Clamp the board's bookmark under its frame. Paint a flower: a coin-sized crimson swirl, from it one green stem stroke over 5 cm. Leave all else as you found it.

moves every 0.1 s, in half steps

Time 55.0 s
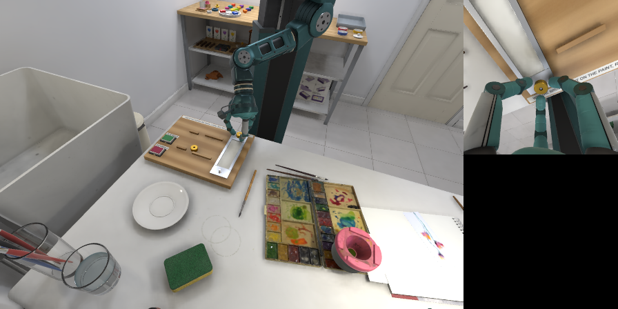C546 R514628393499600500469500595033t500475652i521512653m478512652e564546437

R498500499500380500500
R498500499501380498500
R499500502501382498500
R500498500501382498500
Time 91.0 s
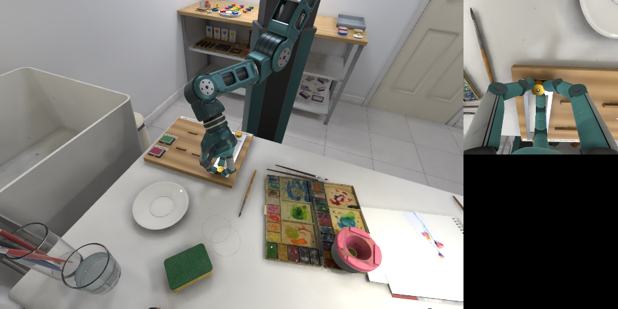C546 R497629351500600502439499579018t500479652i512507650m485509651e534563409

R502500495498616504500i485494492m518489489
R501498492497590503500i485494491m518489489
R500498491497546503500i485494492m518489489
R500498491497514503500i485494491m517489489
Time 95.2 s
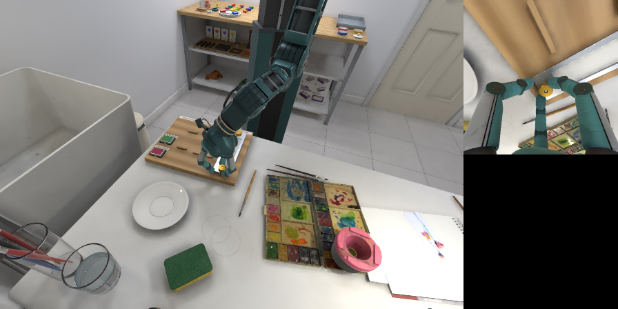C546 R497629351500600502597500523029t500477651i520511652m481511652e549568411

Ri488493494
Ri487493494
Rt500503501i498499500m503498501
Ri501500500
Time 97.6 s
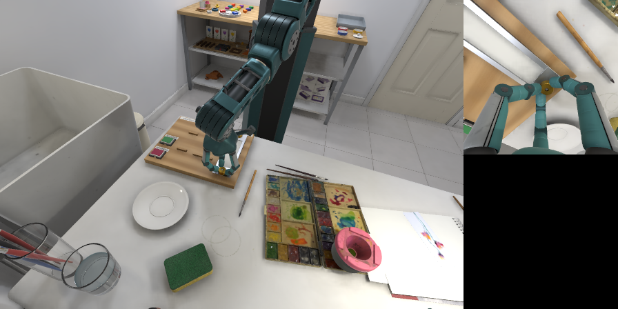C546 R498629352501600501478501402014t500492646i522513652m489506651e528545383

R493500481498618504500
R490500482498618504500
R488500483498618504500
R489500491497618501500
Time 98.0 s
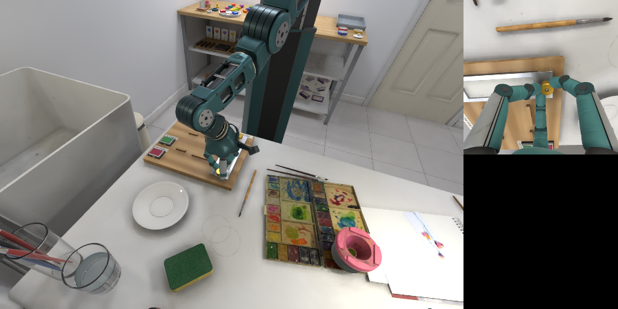C546 R499629350500600501414501449014t500493647i522513652m488507651e522544387

R487500494497618501500
R486500498499618502500
R488500501502618501500
R489498506500618500500m523487483
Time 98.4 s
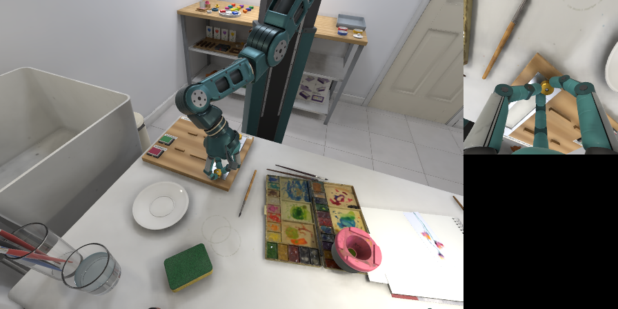C546 R498629349499600500404500528014t500493646i522513652m489506650e527556400

R492500507500618500500
R493500510500618500500
R496500514501618498500
R499500513501620498500
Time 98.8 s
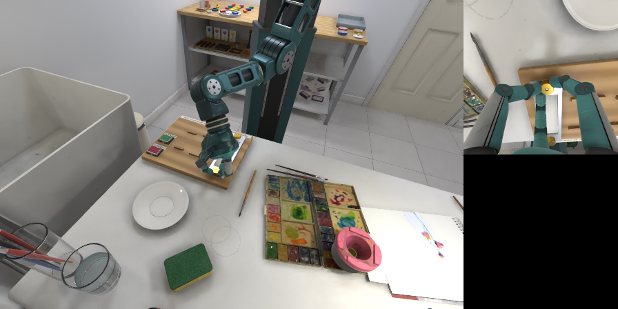C546 R497629348499600499455500589014t500493647i522513652m489506651e537565410

R501500513501594498500
R503500512500550500500
R503500512
hold
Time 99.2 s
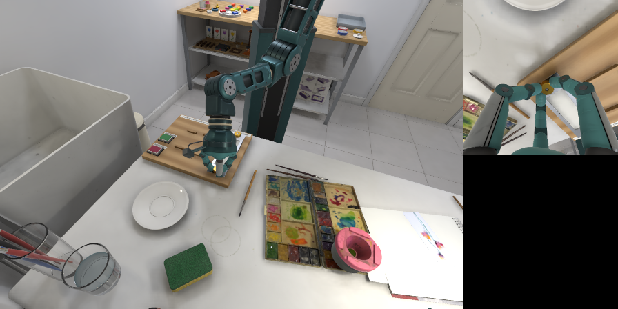C546 R497629349499600499495500600014t500493646i522513652m489507651e543568415

hold
hold
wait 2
Rm524487483
Rm524487483
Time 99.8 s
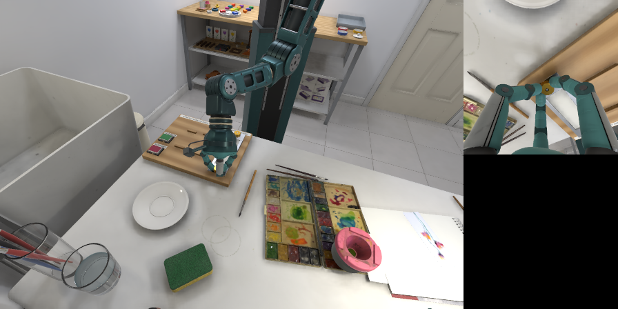C546 R497629349499600500496500600014t500493646i522513652m489507651e543568415

Rm524487483
Rt500505497i480489490m515492490
Rt500501500i496498499m503498499
Rt500499500i501500500m499500500
Rt500498500i501501500m499500500
Ri501501499m499501499
Rt500498500i502501500m498501499
Rt500488502i506503500m490506500
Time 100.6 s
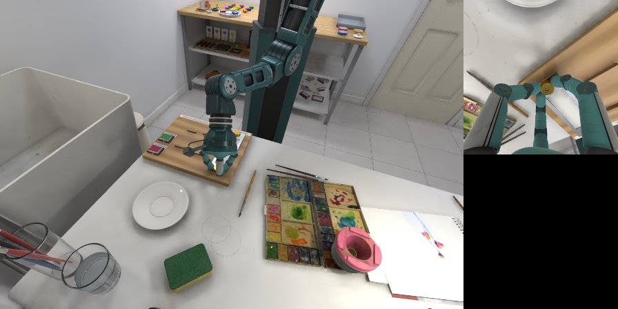C546 R497629350499600500496500600019t500491647i525514652m486508651e543568415

Rt500483504i507504500m487507501
Rt500485504i508504500m490506501
Rt500491503m496503501
Rt500496502i504502500
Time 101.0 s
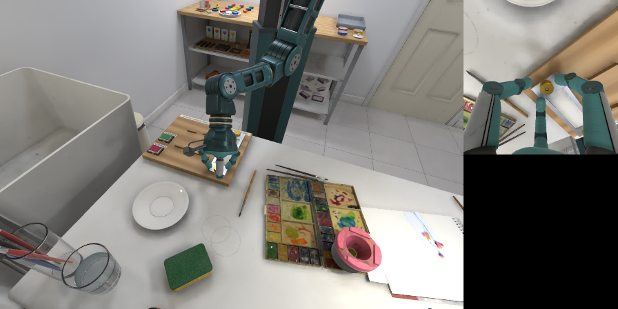C546 R497629350499600500496500600045t500474651i532518652m475515652e543568415

Rt500497501
Ri499500500
Ri497498500
Ri495497500
R499500502500494500500i495497500
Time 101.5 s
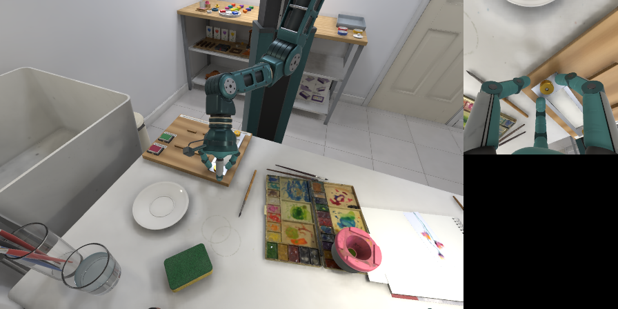C546 R497628350499600500496500600046t500471652i531518652m475515652e543568415

R496500505500480500500i495497500
R491500509501458498500m500500501
R491500509501426498500
R493500506500404500500
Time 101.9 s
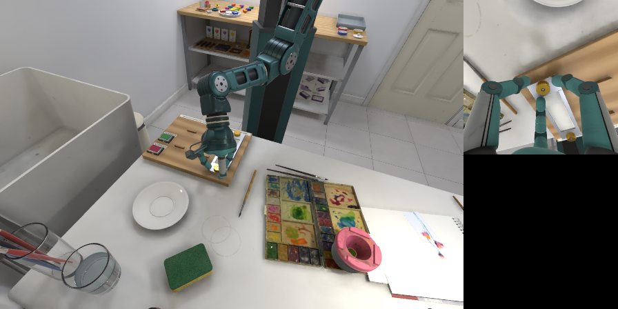C546 R496628351500600501467499594042t500471652i526515652m475514653e539567413

R497500503500392500500
R498500499500390500500
R501498498501390498500
R501498498501390498500m500500499
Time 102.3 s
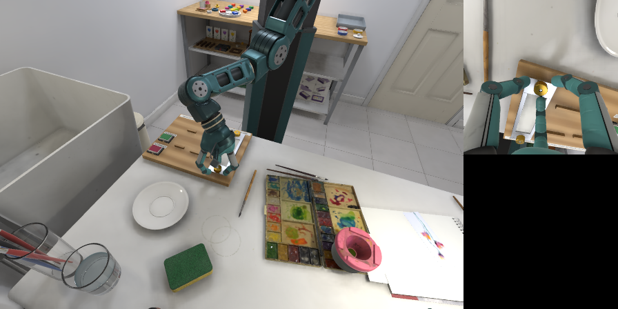C546 R496629352499600500410499544042t500471652i526515652m475515653e528559403

R498498499500390500500
R497498497497390501500
R491498491497390501500
R484498486497388501500
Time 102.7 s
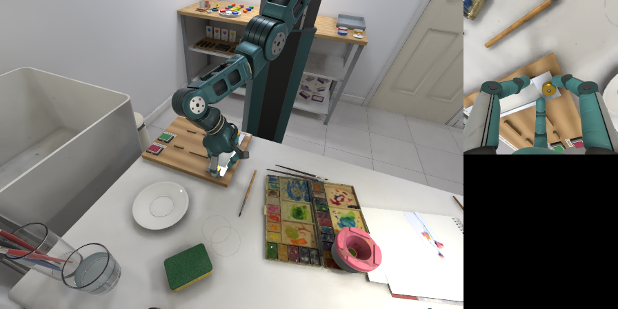C546 R498629354501600501405501468044t500471652i527516653m474515652e522548392

R485498484497388503500i498499500m502499500
R489498482497386503500i490494498
R502502496502386501500
R504498500499388502500i499499500m499500500
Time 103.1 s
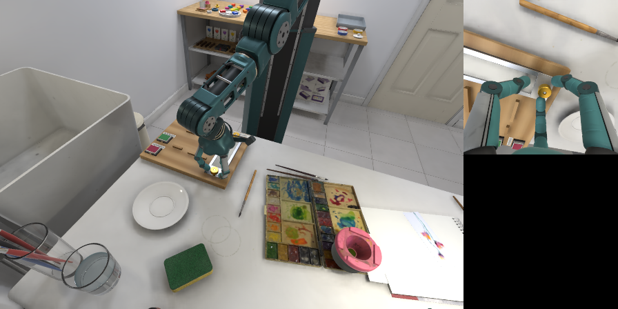C546 R495628351500600500456500410041t500471652i525515652m476514652e524542383

R504500502499390502500
R502502501500390500500
R501502498500388500500
R501502498500390500500
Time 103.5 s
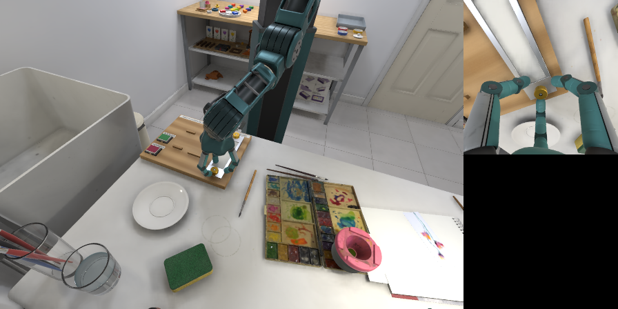C546 R496628352501600500533500406043t500471652i525515652m473516653e535553389

R503502499499390502500m502499500
R502500501499390502500
R503500503497390501500
R499500502498390499500
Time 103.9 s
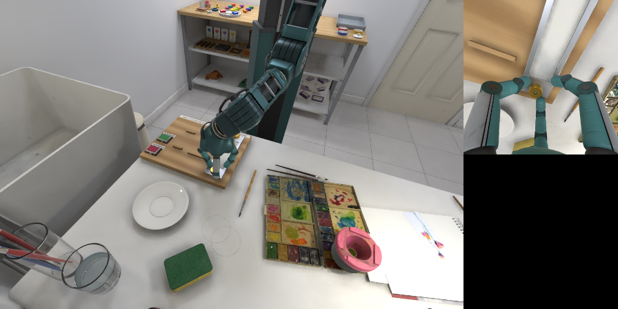C546 R496628351500600500590500457042t500471652i525515652m475515653e544564401

R499502502500390500500
R498500499499406502500
R500500500499448502500
hold
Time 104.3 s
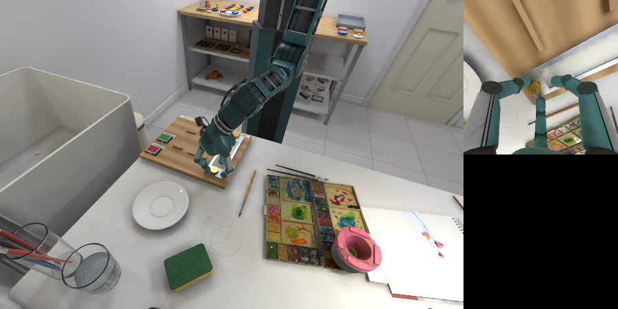C546 R496628352500600500598500518042t500471652i525515652m475514653e548568411

R502500501500498500500
hold
hold
R495500496500476500500
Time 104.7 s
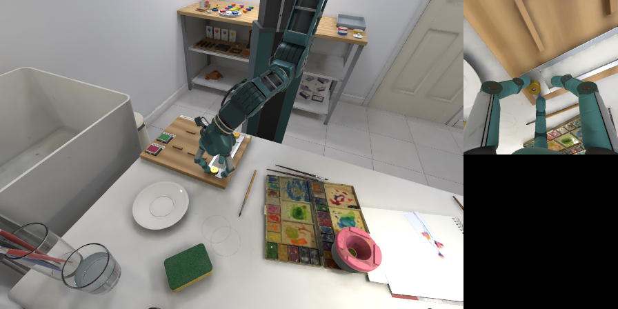C546 R496628352500600500598500519042t500471652i525515652m475514653e548569411

R493500492500450500500
R489500491500438500500
R488500492498442499500
R492500494498462499500
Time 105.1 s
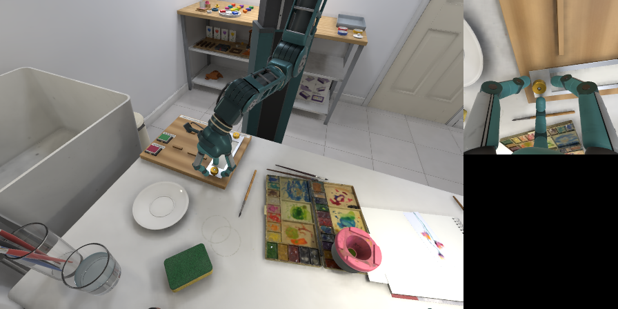C546 R494628350500600500584500554042t500471652i525515652m475515653e547569413

hold
hold
hold
R501500503t500505500i495497500m505497500
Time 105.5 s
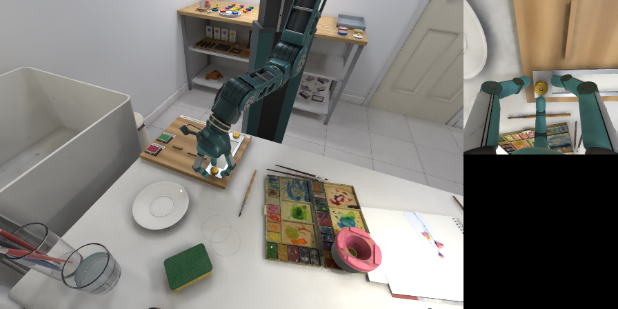C546 R493628349500600500580500560042t500471652i525515652m475514653e547569413

Rt500511500i491495500m510494500
Rt500511500i490494500m511494500
Rt500501500i497498499m503498499
Rt500506498i491495496m509495496
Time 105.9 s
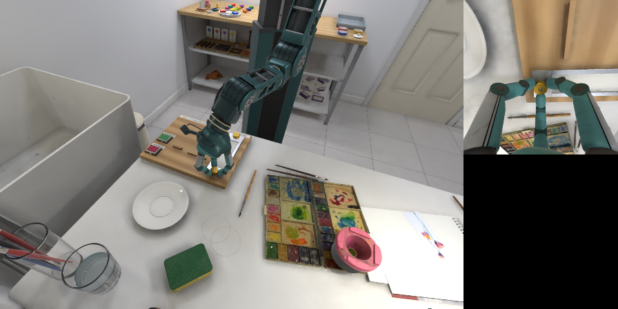C546 R494628350500600500580500560023t500480653i517510653m483510653e547569414

R500500500t500512494i485491492m516491491
Rt500516492i481489489m520488488
Rt500512495i485491492m516491491
Rt500509496i488493494m513493493
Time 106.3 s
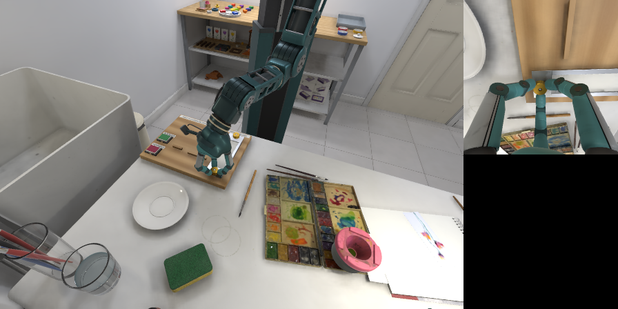C546 R494629350500600500580500560019t500481652i515509651m485509652e547569414

hold
hold
hold
R500498500500518500500
R500498500500548500500
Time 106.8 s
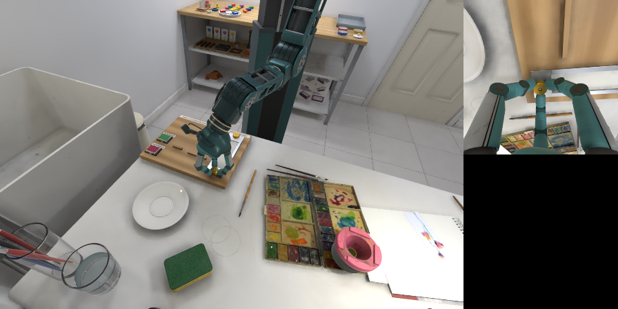C546 R494628350500600500585500552020t500481652i515509651m484509652e547569413

R500498500502572501500
R500498500502582501500
R500498500500584500500t500510495i488493493m514492492
R500498500500584500500t500512495i486492492m516491491
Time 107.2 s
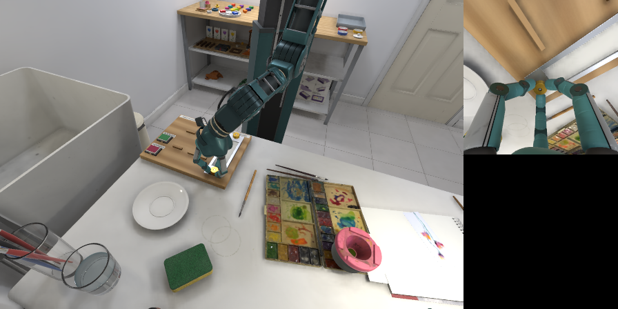C546 R494629350500600500600500497019t500481652i515509651m484509652e546567407

R500498500500584500500t500514493i484491490m518490489
R500498500500582500500i483490490m519489489
R499498502500582500500
R499498502500584500500t500509496i489494494m513492493
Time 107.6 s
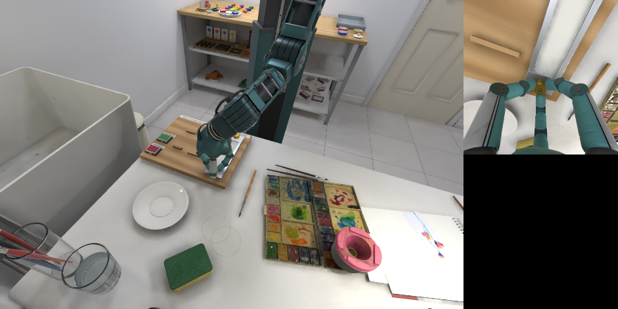C546 R494629350500600499581500441019t500481651i515508651m484509652e542561398

R499498502502584501500
R499498502501584498500t500510495i487493492m515491491
R499498502501582498500t500512494i484491491m517490490
R499498502501582498500t500513494i482490490m519489489
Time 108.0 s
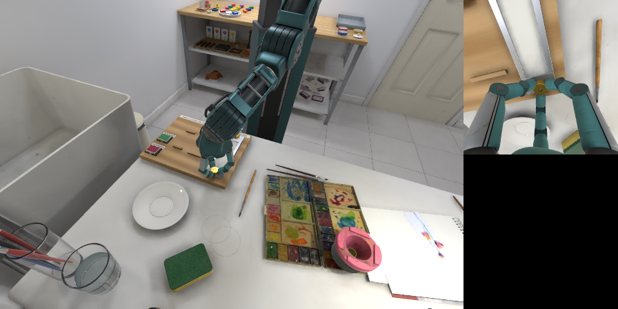C546 R494629350500600500534500406019t500482651i515509651m484509652e534552388

R501498503500566500500i482490490
R501496503500534500500i482490490
hold
hold
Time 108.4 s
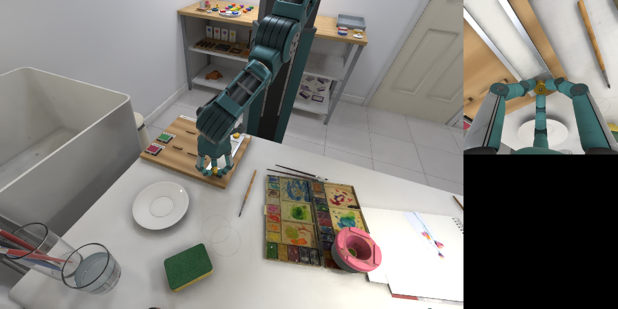C546 R494628350499600500512500401019t500482651i515509651m484509652e530546384

R501498503t500510496i486493493m515492492
Rt500503499i495497498m505497498
Rt500499500i501500500m499500500
Rt500499500
Rt500498499i501501499m499501499
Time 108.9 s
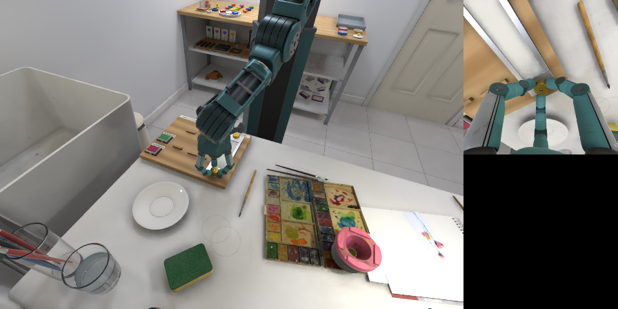C546 R494628350500600500512500401023t500480652i517510652m482510653e530546384

Rt500497499i501501499m499501499
Rt500496500i503502500m498501500
Ri503502500m498501500
R500500500500492500500m497501500
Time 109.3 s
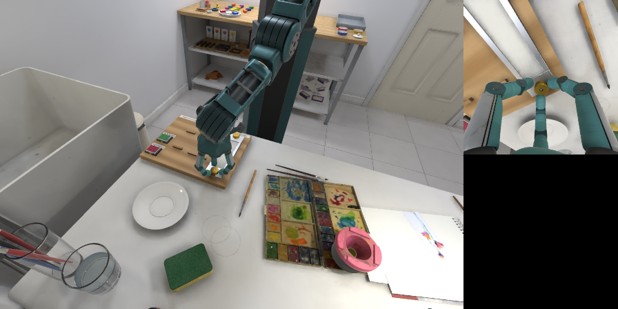C546 R494628350500600500513500401029t500477651i520511652m480511652e530546384

R501498498500454500500t500499501i502501500
R501496498498412499500t500498501i502501501m498501500
R502496501498388499500
R501498503500384500500
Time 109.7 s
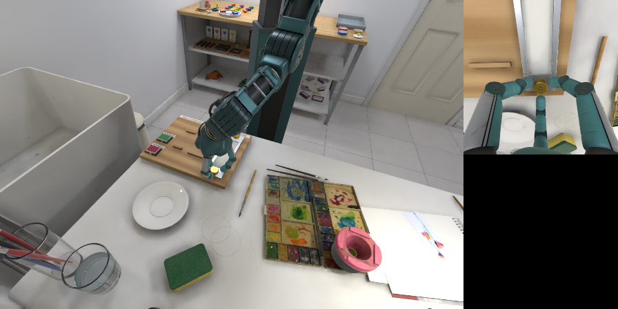C546 R494628350501600499568499427033t500475652i522513652m478513652e537556391

R502500501500382500500
R500500500499384502500
R500500500499384502500
R499500502500384500500
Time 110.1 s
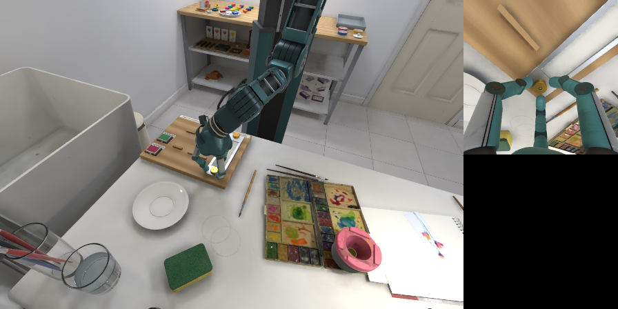C546 R494628350501600500600499501034t500475652i522513653m478513652e545565405

R499502502500388500500
R499504502497394501500
R498504499497428501500
R498502499499468502500
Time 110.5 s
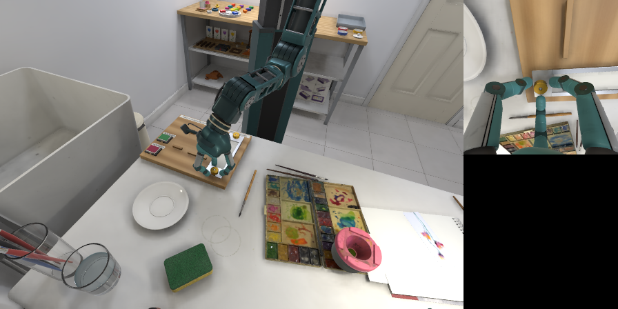C546 R493628350500600500580500559034t500475652i522513653m478513652e547569413

hold
hold
Rt500501500i498499500m501500500
Rt500505500i496497500m506497500
Rm508495500
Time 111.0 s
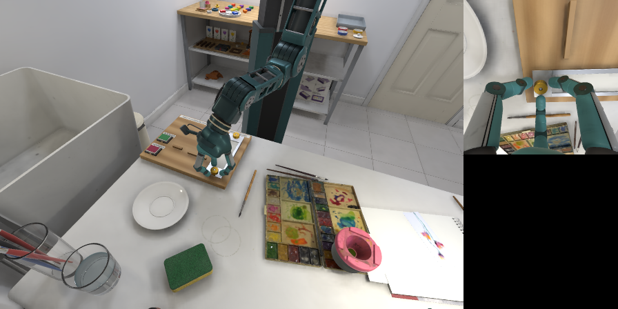C546 R494628350500600500580500560031t500476652i520512653m479512652e547569413

Rt500505500i495497500m504498500
Rt500505500i495497500m504498500
Rt500501499i498499499m502499499
Rt500505497i493496496m508495496
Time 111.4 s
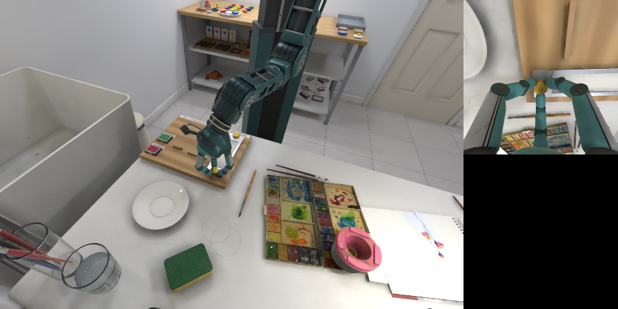C546 R494628350500600500580500560022t500480652i517510653m483510653e547569413

Rt500509495i488493493m513492493
R500500500500502500500t500511495i487492492m515491492
R499500502500526500500i487493493m514492493
R499498502500558500500
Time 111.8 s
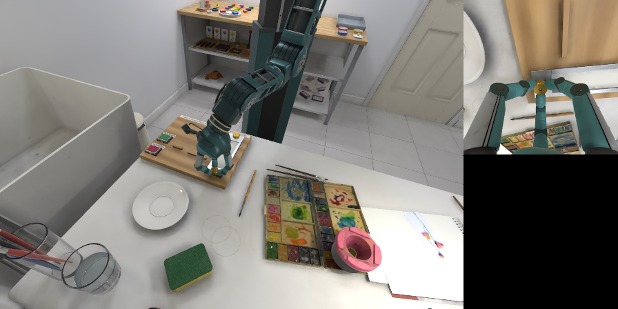C546 R494628350500600500587500549019t500481651i515509651m485509652e547569413

R500498500500578500500
R500498500500584500500m515491492
R500498500502584501500t500512495i485492492m517490491
R500498500502584501500t500514494i483491491m518489489
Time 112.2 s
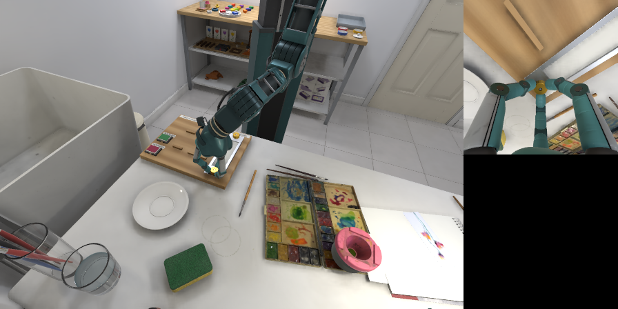C546 R494628350500600500600500492019t500482652i515509651m485509652e546566406

R499498502500582500500t500514493i483490490m519489488
R499498502500582500500
R501498503500582500500t500513494i484491491m518489489
R502498501500584500500i483491490
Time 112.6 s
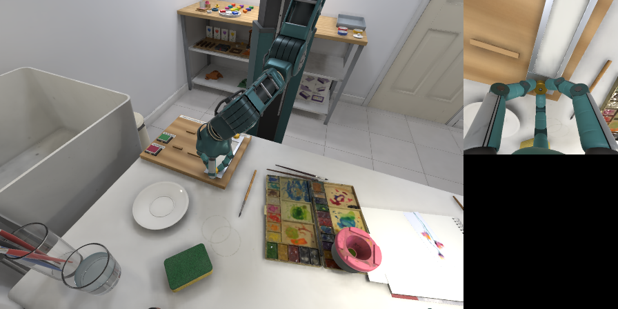C546 R494629350500600499578500438019t500482651i515509651m485509652e541561397

R502498501501584498500t500514493i483490490m519488488
R501498503501584498500
R501498503501582498500t500510495i487493493m515491491
R501498503500580500500m515491492
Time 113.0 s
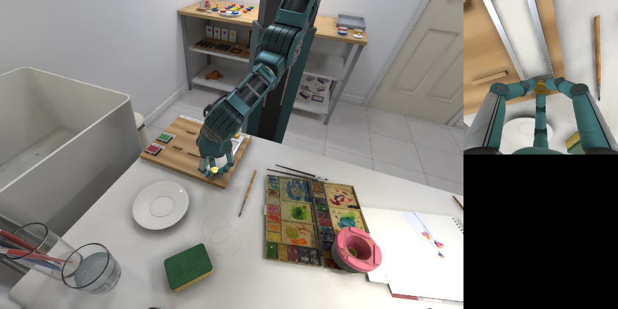C546 R494629350500600499530500404019t500482651i515509652m485509652e533551387

R501498503500556500500t500511495i485492492m517490490
R501498503501526498500t500513494i483491491m519489489
Ri482490490m520488488
hold
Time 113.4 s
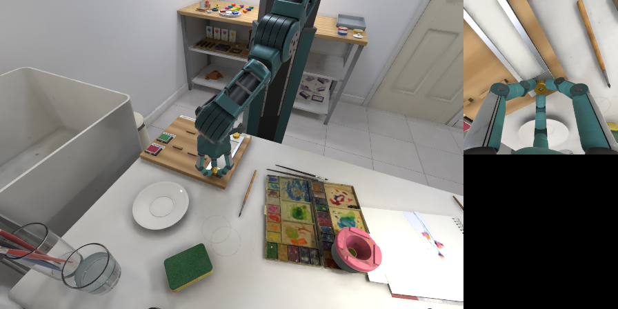C546 R494629350500600500511500401019t500482651i515509652m485509652e529546383

R501498503500498500500t500511495i485492491m517490490
Rt500505498i493496497m507496497
Rt500499500i501500500m499500500
Rt500499500
Rt500498500i501501500m499501500
R500500500t500498500i502501500
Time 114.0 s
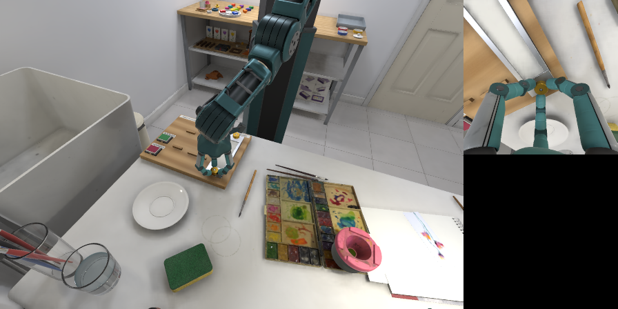C546 R494628350500600500512500401023t500481652i517510652m482510653e529546384

Rt500495500i504502500m497502499
Ri504503500m496503499
Rt500496500
hold
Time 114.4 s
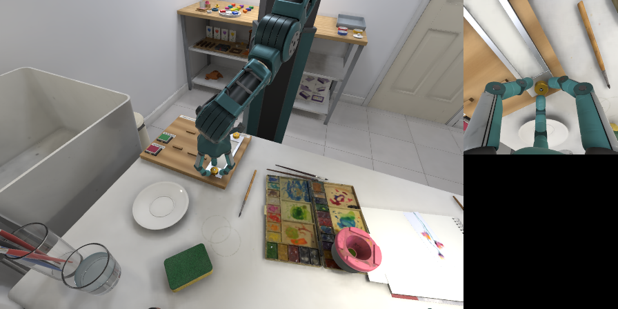C546 R494628350500600500512500401032t500476652i521512652m478512652e529546384

R500500500500496500500
R501498498500462500500t500499501
R501496498498418499500
R502496501500392500500
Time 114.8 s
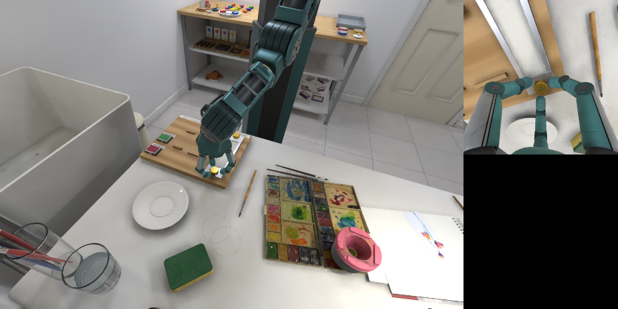C546 R493628350501600500539499408035t500474652i522513652m477513652e534551387

R501496503499384502500
R501500503499382502500
R502502501500382500500
R500500500500384500500
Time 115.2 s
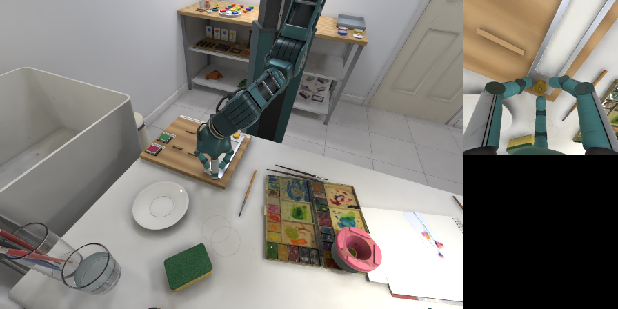C546 R494628350501600500594499467035t500474653i522513652m477513652e543563401

R499500502500384500500
R499502502499388502500
R499504502497392501500
R498504499497420501500
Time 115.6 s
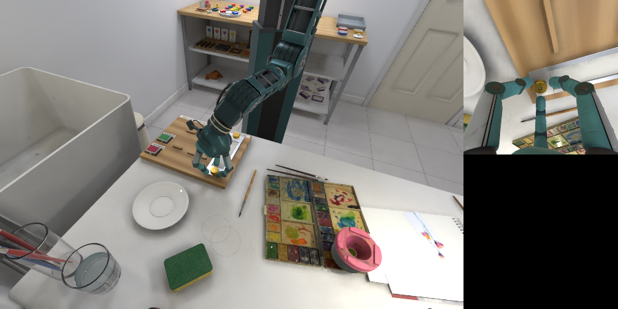C546 R494628350501600500589499545035t500474653i522513652m477513652e547569412

R498502499499462502500
R500502500500490500500
hold
hold
